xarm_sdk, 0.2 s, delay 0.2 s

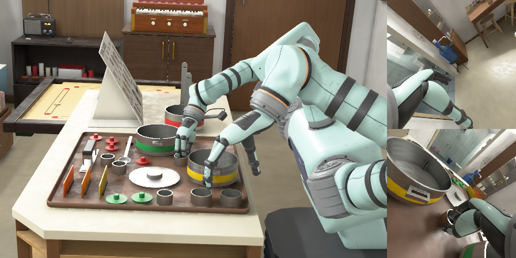R 455 -250 24, 5 8 -100, 56 83 9, 1, tips 13 31 104, 20 44 105, 6 44 105. L 386 429 267, 0 0 -100, -87 -50 0, 81, tips 13 10 103, 18 -89 104, 3 -90 105. Base. Camera 485 1281 640, -3 -94 -33, -100 2 5
right.set_servo_cartesian([455.5, -250.2, 24.0, 175.0, -0.2, 146.0])
right.set_gripper_position(8)
right.move_thumb(12.7, 31.1, 104.3)
right.move_index(20.1, 44.4, 105.3)
right.move_middle(5.6, 44.5, 105.5)
left.set_servo_cartesian([386.5, 429.4, 267.3, -179.8, 0.1, -59.9])
left.set_gripper_position(850)
left.move_thumb(12.7, 10.4, 103.3)
left.move_index(17.8, -89.1, 104.2)
left.move_middle(3.4, -89.6, 105.2)
base.move(0.0, 0.0, 0.0)

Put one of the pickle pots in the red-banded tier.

right.set_servo_cartesian([456.0, -251.0, 42.6, 174.9, -0.2, 145.9])
right.set_gripper_position(4)
right.move_thumb(14.7, 47.0, 98.4)
right.move_index(18.1, 36.9, 102.3)
right.move_middle(4.5, 36.9, 101.5)
left.set_servo_cartesian([386.3, 429.5, 267.4, -179.8, 0.1, -59.9])
base.move(0.0, 0.2, 0.0)
